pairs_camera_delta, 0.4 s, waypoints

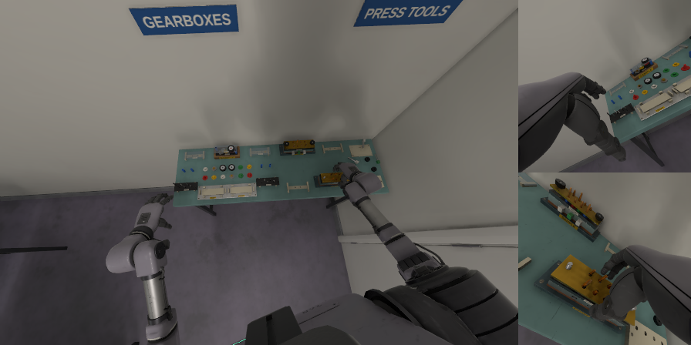R 409 19 917, 0 36 93, -7 -93 36, 60, tips 15 8 124, 24 84 126, 5 83 125, -12 41 61, -27 39 55. L -354 154 693, 1 14 99, 10 98 -14, 96, tips 15 12 123, 26 -105 124, 5 -106 125, -16 -106 122, -40 -102 103. Base. Camera 933, 0 -36 -93

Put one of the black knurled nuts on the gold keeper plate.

R: position x=+0 y=-5 z=-13 rotation rx=-0.1 ry=+0.1 rz=+0.3 grip=-2 thumb thumb_x=+0 thumb_y=+2 thumb_z=+0 index index_x=+0 index_y=+0 index_z=+0 middle middle_x=+0 middle_y=+0 middle_z=+0 ring ring_x=+0 ring_y=-1 ring_z=+5 little little_x=+0 little_y=-1 little_z=+4 | L: position x=+0 y=+0 z=+0 | base forward=+0 left=+0 turn_left=+0.0
